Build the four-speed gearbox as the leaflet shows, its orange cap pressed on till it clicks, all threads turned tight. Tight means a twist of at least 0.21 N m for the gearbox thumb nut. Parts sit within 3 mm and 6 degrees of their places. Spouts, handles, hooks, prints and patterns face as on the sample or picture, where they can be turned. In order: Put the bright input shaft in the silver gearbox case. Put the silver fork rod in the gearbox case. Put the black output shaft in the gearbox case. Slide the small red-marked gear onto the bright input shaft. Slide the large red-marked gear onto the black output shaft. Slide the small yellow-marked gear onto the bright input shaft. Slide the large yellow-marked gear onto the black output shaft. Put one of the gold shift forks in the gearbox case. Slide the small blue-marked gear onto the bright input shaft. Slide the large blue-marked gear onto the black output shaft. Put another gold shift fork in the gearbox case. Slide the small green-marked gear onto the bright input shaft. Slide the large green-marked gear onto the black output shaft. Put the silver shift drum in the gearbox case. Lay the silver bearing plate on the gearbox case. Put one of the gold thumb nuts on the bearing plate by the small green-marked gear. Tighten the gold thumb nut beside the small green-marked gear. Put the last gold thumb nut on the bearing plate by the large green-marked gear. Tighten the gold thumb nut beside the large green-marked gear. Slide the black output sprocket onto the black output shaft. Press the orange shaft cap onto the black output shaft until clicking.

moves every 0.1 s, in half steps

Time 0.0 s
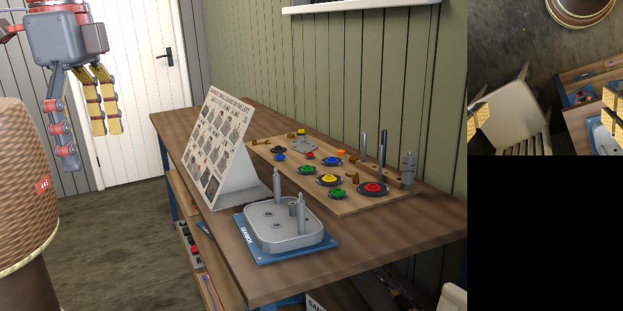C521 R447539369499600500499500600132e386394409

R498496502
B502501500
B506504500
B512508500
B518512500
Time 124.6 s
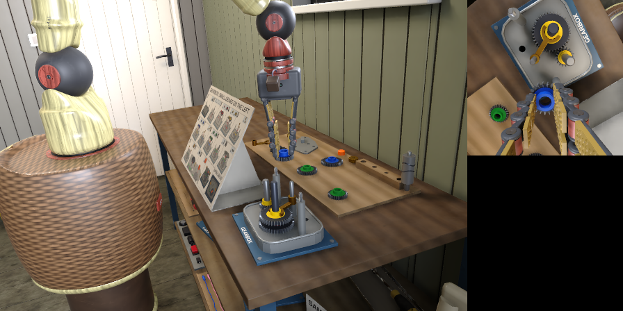C521 R520575450501600500403500524021e446432465

R430516455498502502500
R457530472
R481534489
R496522498
hold
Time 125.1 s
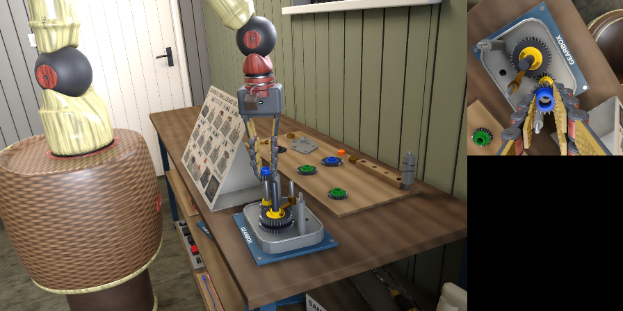C521 R510582443499600500403499525021e444433462

R496494502
hold
hold
hold
hold
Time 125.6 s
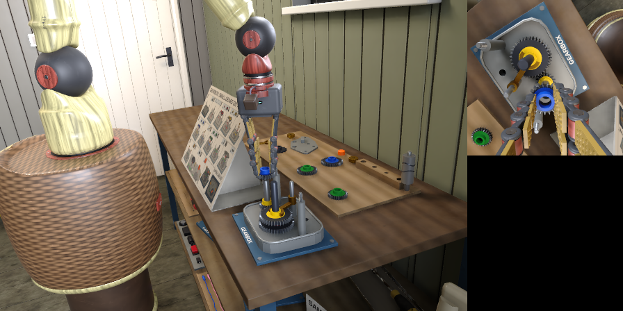C521 R510582443500600500403500525021e444433462

R500498502
hold
hold
hold
R496502500500492498500
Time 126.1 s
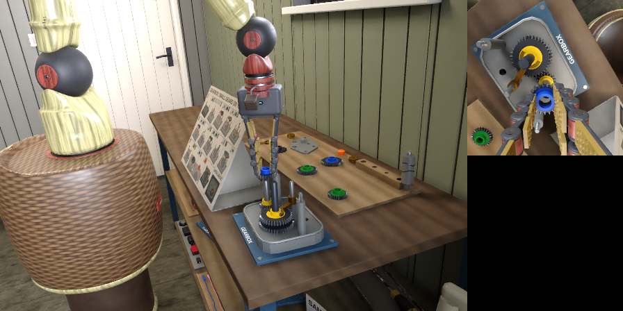C521 R510582443500600500403500524021e444433462

R494508500502484498500
R494510500502488500500
R496508500500494500500
R498508500
R498508500
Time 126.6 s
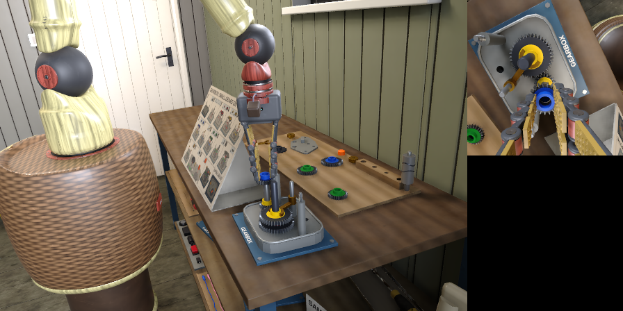C521 R510585444500600500401500516021e445434462

R498504500
hold
hold
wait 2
R498512500
R500526500
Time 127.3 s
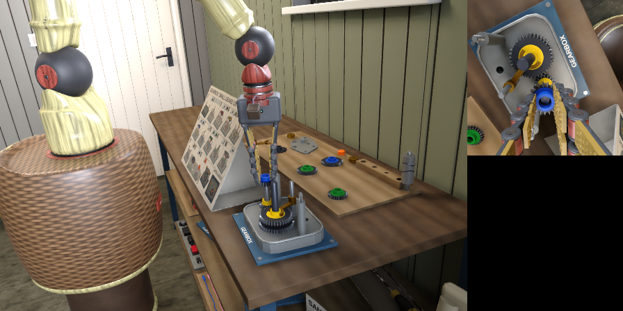C521 R510587444500600500401500516021e447435461

R500534500
R500530500
R496524500
R498516500
R498512500
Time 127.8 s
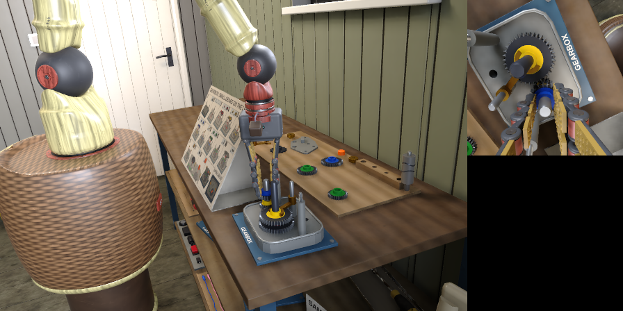C521 R510595443500600500401500516021e452440460

R498512500
R498508500
hold
hold
R498496500
hold
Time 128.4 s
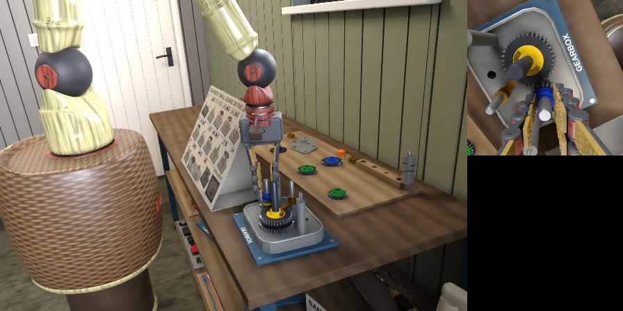C521 R510597443500600500401500516021e453441459

hold
hold
R498498500500500500510
hold
hold
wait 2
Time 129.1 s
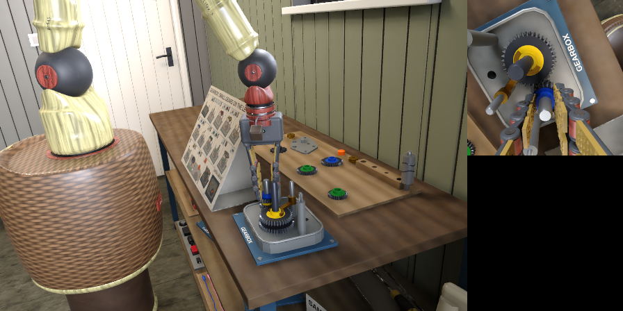C521 R510597443500600500401500516025e453441459

hold
R496496500
R496484500
R498466500
R498444500
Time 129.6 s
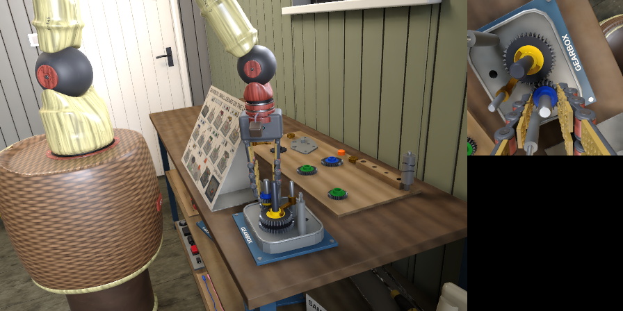C521 R510594443500600500401500516031e451439460

R498424502
R516420509
R539428522500498500500
R566458535
R582492544500498502500
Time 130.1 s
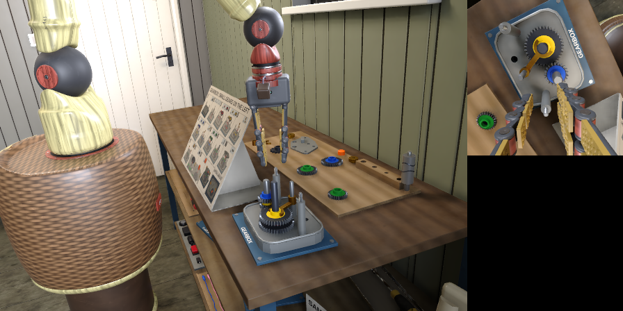C521 R518577448501600500401501516031e446433464

R585516554500496502500
R581520560502496500508
R570518571502498498500
R560516579
R552516586500498496500
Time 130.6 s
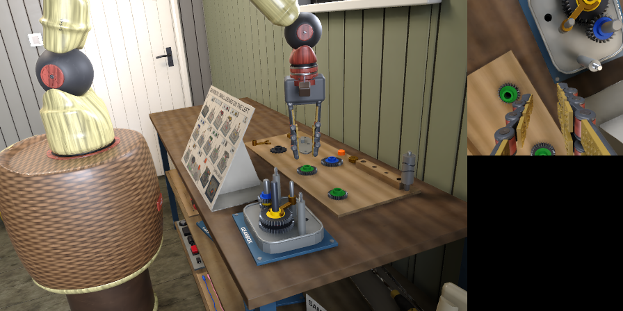C521 R539582465499600500401499513032e462442471

R548518590
R547518592502498498500
R546518590
R544518590502498498500
R544518590502496498500
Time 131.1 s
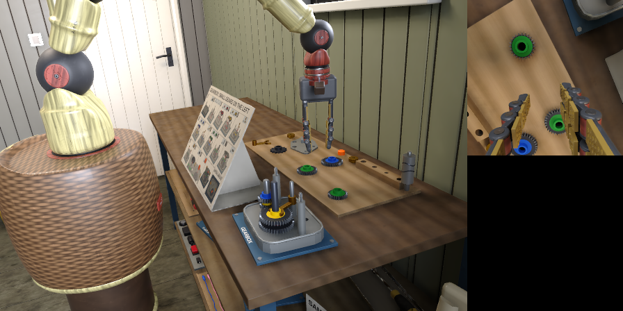C521 R552588490500600499401500512039e472450483

R544518590
R542518588
R544518588502498498500
R544518588
R540528580502498500500
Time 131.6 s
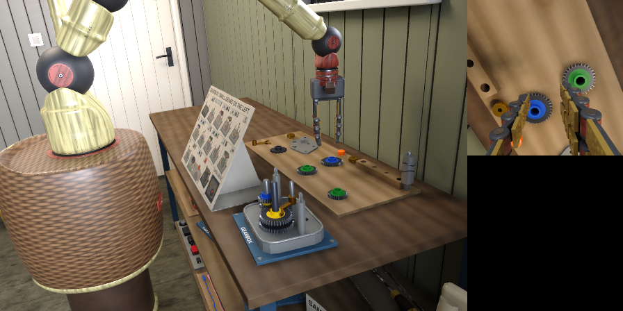C521 R565594514500600499400500509039e481462496

R533542566
R520548541502498498500
R507540518
R500522502
R498506496
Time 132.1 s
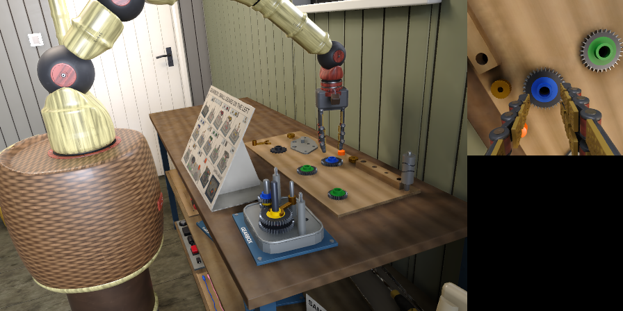C521 R570605525500600500400500508039e487474502

R498498496
hold
hold
hold
hold
R498494496
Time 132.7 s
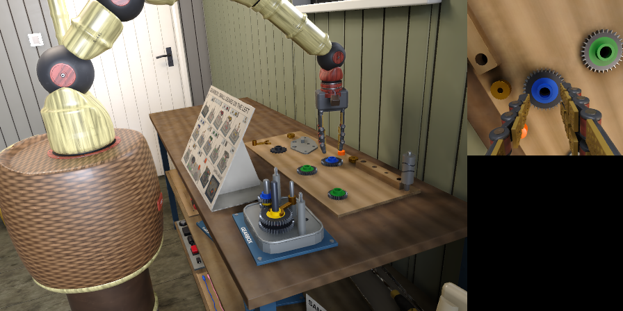C521 R570605525500600500400500508039e487474502

hold
hold
hold
R496508498
R496520498
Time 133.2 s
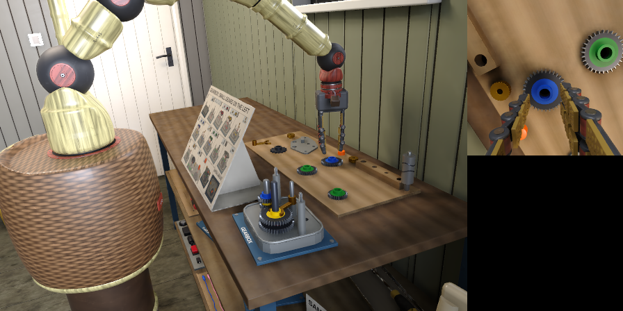C521 R570607524500600500400500508039e487474501

R498526498
R500524498
R498522498
R496516498
R498506498
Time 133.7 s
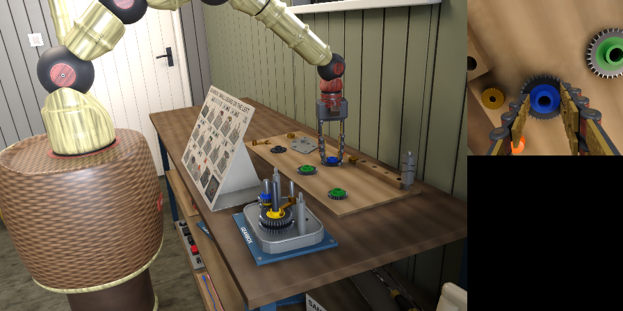C521 R570613524500600500400500508039e489478502

R498500498
hold
R498496498500500500472
hold
hold
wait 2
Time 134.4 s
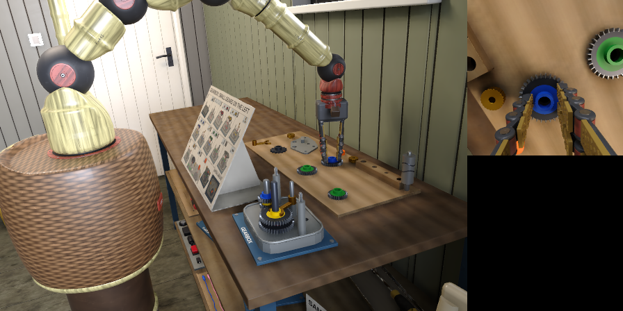C521 R570613524500600500400500508027e489479502

hold
hold
hold
hold
hold
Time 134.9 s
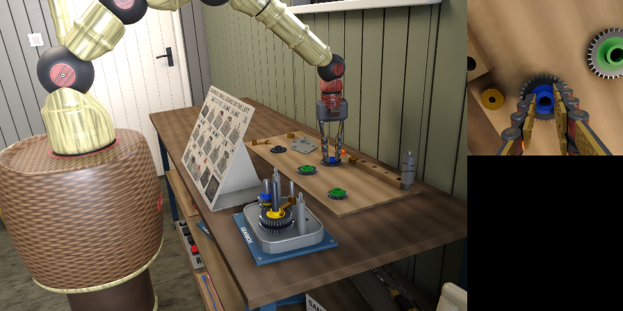C521 R570613524500600500400500508021e489479502

hold
hold
R496474496
R494450492
R489422481
R476408463
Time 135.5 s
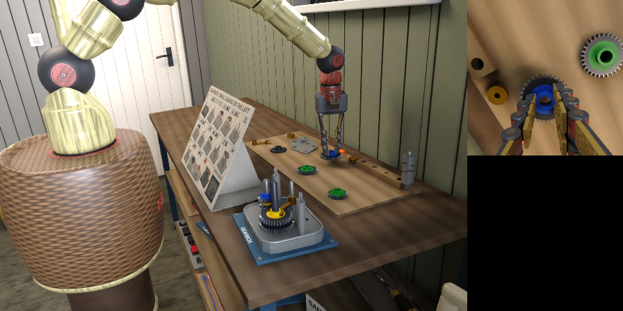C521 R569605523500600500400500508021e486472500

R463414442
R452432422
R445454409500498502500
R445464407
R443470405
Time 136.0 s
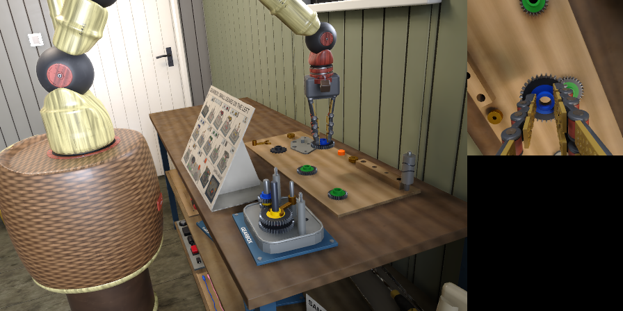C521 R557589503500600501400500507021e475454489

R441468405
R441468405
R441468403
R441468403
R441468403
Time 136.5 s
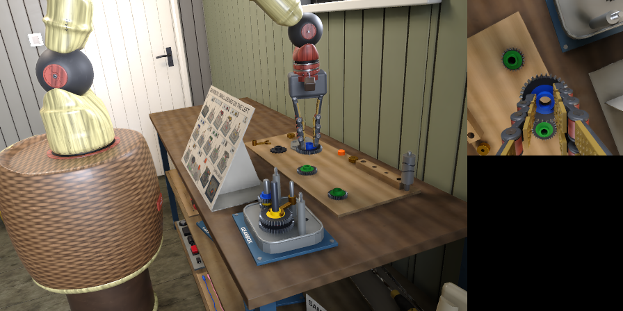C521 R542582477500600501400500507021e462442476

R443468405498498502500
R443468405
R441470403
R441470403
R441468403
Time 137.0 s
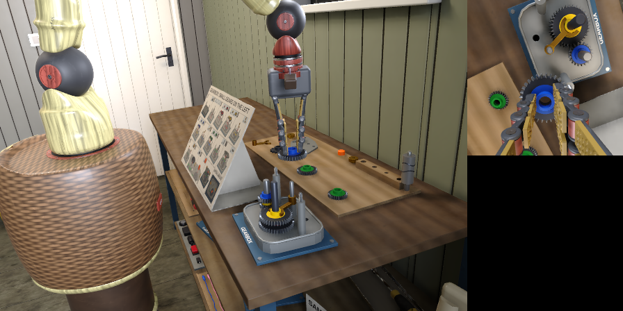C521 R526574452500600501400500506021e449434466

R443470405
R446484411
R450502420
R467522448
R487532477
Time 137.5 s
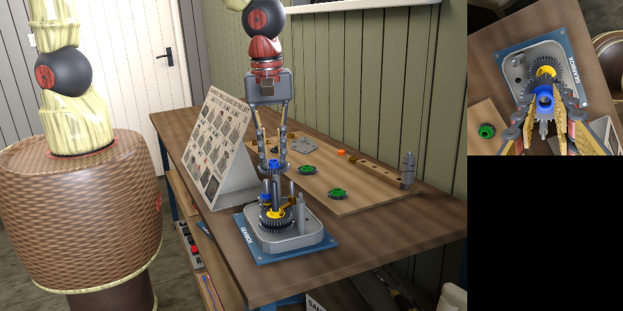C521 R513573431500600501400500506021e442431458

R496522496
R498504500498498500500
hold
R496494502
hold
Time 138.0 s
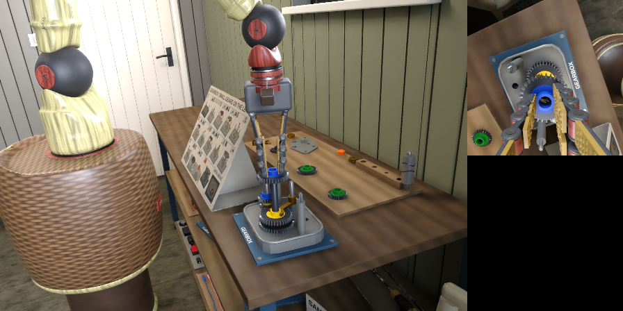C521 R513577430499600500400499505021e444433457

hold
R500498502
R500498504
hold
hold
